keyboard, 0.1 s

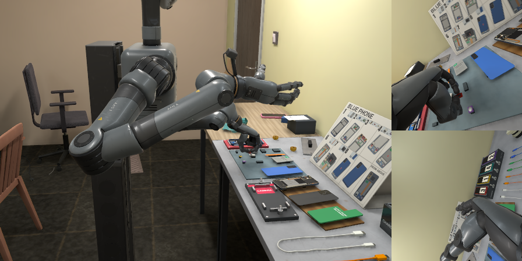R 241 178 1035, 59 -17 79, 77 42 -48, 96, tips 17 -13 122, 29 106 123, 6 107 125, -18 107 121. L 231 560 1426, 4 100 -1, -95 3 -32, 0, tips 17 -34 108, 25 -54 109, 6 -44 65, -13 -41 58. Base. Camera 610, 0 31 95, 100 -1 0

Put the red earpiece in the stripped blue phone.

L> d7 r1 w21 l1
